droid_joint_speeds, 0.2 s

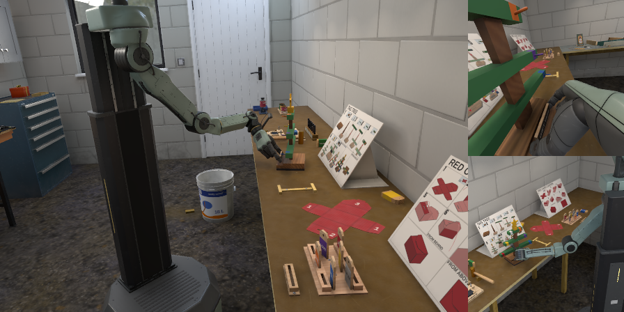R joints -90 35 52 -52 -100 156, 283 600 47, 54 38 -75, 57 -82 -1, 53, tips 20 7 149, 20 105 150, 8 54 76, -13 52 67. Torso joints 634. Base. Camera 1334 -640 601, -71 63 -32, 68 73 -6

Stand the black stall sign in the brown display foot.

[0.00, -0.01, 0.01, 0.00, 0.00, 0.00, 0.52, 0.001, -0.013, 0.000, 0.001, 0.012, -0.001, 0.000, 0.000, 0.000, 0.000, 0.000, 0.000, 0.000, 0.000, 0.000, 0.00]
